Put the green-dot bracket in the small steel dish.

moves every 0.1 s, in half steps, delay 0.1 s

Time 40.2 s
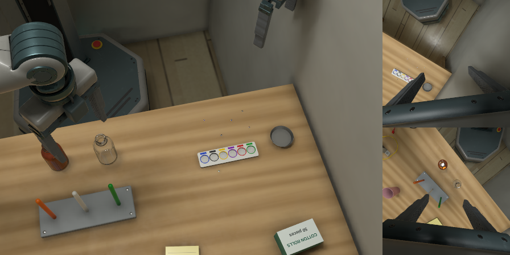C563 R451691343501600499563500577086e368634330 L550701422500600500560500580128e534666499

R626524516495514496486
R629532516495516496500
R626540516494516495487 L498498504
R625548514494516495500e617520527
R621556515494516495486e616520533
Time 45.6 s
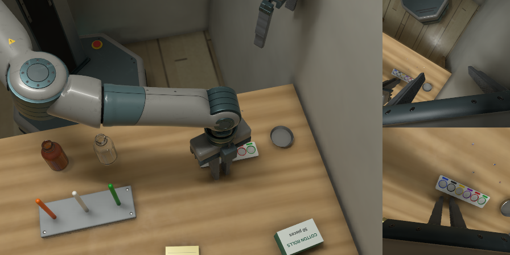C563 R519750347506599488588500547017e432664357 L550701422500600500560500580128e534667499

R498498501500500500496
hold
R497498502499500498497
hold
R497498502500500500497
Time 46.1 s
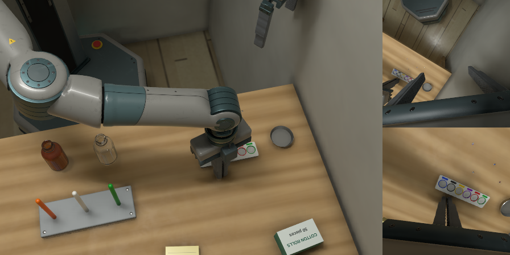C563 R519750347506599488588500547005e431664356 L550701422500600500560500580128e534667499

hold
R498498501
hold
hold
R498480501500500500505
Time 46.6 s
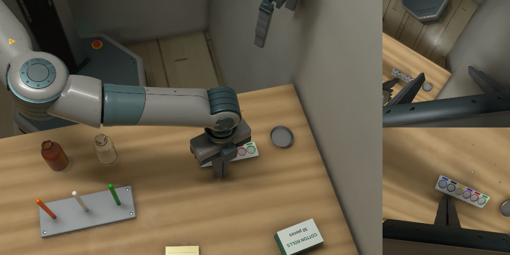C563 R519750347506599488588500547002e432664357 L550701422500600500560500580128e534667499

R500464503499498498500
R511454509498488497500
R528458519497478495500
R545468529495466493500
R558476537494460492500
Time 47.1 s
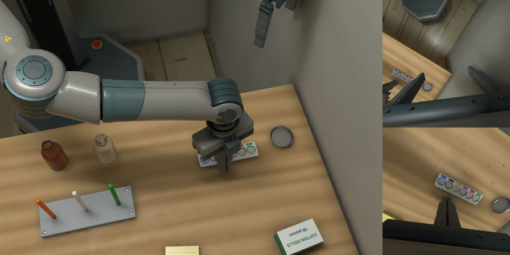C563 R523743350510599487583499556002e433660357 L550701422500600500560500580128e534667499

R565482540493458490500
R570486543493456490500
R570490543493456490500
R570492543493454490500
R568496545492454489500
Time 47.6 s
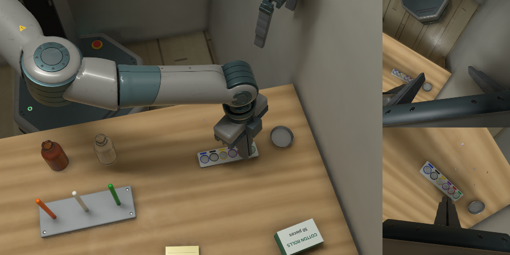C563 R537741358519597487562498579002e440660363 L550701422500600500560500580128e534667499

R570496546494454487500
R570500546494456487500
R568500545493456490500
R566504544493456490500
R562508542493460490500
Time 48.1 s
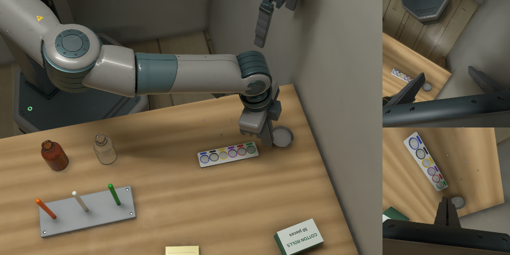C563 R552741367529595491534498594002e447662372 L550701422500600500560500580128e534667499

R547512535494466492500
R533514526495474493500
R518512514
hold
hold
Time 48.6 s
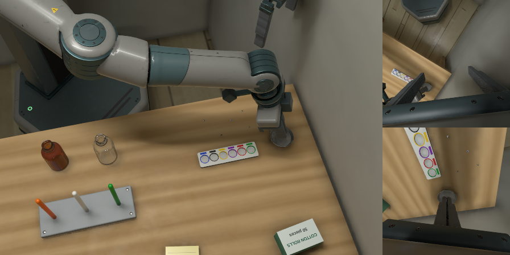C563 R559744372534594494517500598002e451664379 L550701422500600500560500580128e534667499

hold
hold
R497506500
R500516500
R500520500
R498518501
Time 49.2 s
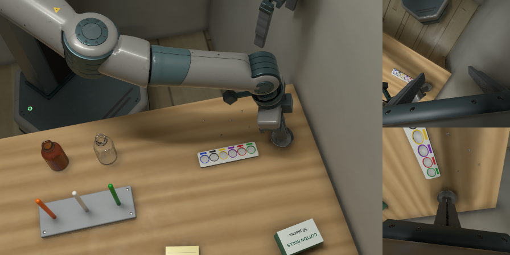C563 R560747372534594494517500599002e452666381 L550701422500600500560500580128e534667499

R496512501
hold
hold
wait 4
R494496502
hold
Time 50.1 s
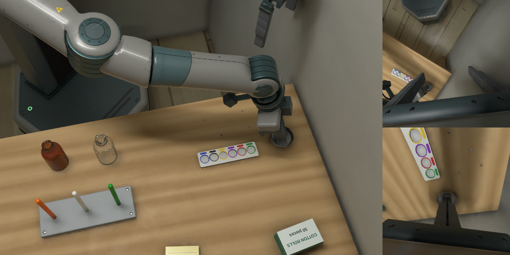C563 R560748372534594494517500598002e453667382 L550701422500600500560500580128e534667499

hold
hold
R496496501500498500510
R496496501500498500509
hold
R495498503
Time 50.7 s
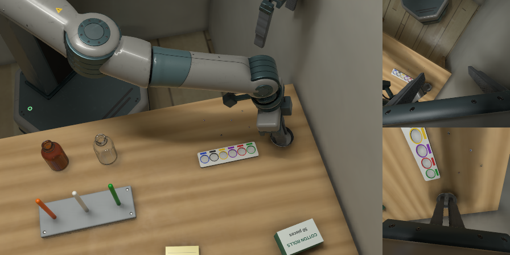C563 R559748371534594494517500599011e452667382 L550701422500600500560500580128e534667499

R495496503
R494484502
R494466502
R490438503
R482416503500502500527
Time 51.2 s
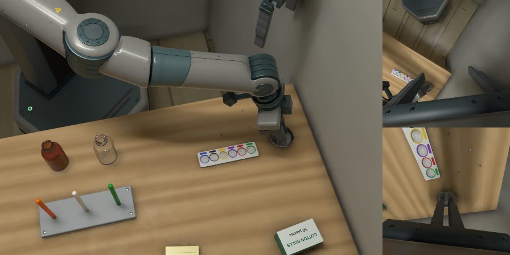C563 R559746372534594494516500599011e452664379 L550701422500600500560500580128e534667499

R472396502
R465390505502500499526
R465400505
R469420505
R478450503
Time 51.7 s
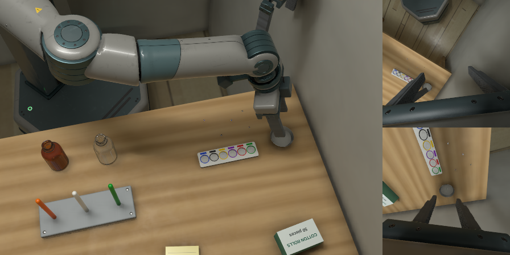C563 R554726373535593494517500599057e445653368 L550701422500600500560500580128e534667499

hold
R492490503
hold
hold
hold
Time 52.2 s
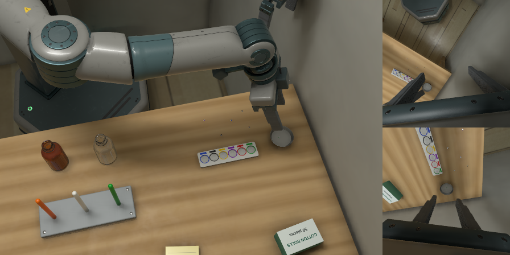C563 R552722373535594494517500599057e444651366 L550701422500600500560500580128e534667499

hold
hold
hold
hold
hold
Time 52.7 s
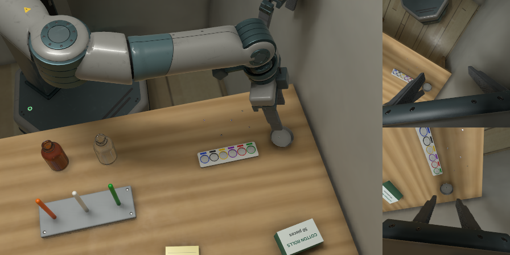C563 R552722373535594495517499599057e444651366 L550701422500600500560500580128e534667499

hold
hold
hold
hold
hold
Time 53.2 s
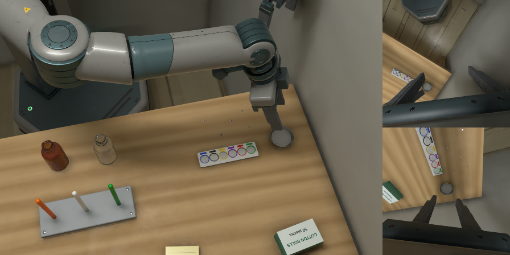C563 R552722373535594495517499599057e444651366 L550701422500600500560500580128e534667499

done
